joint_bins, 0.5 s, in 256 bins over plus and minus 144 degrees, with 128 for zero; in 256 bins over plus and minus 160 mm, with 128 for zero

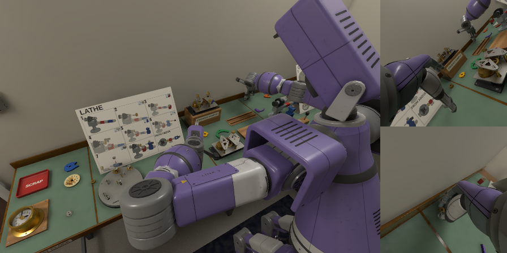R joints 96 23 -78 36 39 -68 89, 704 -337 15, 10 5 -99, 44 -90 0, 10, tips 14 32 124, 24 58 125, 7 58 125, -10 40 61. L joints 18 96 -24 139 -12 -20 88, 419 216 120, 42 -19 -89, -74 49 -45, 96, tips 15 12 123, 24 -105 124, 6 -106 125, -10 -40 66. Torso joints 444. Base. Camera -74 507 713, 66 -34 -67, -46 -89 0

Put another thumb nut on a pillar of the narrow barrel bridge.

131 133 125 140 131 122 130 0 128 128 128 128 128 128 128 128 128 128 129 125 128 128 128 128 128 128 128 255 128 128 128 128 128 128 128 128 128 128 128 128 128 128 128 128
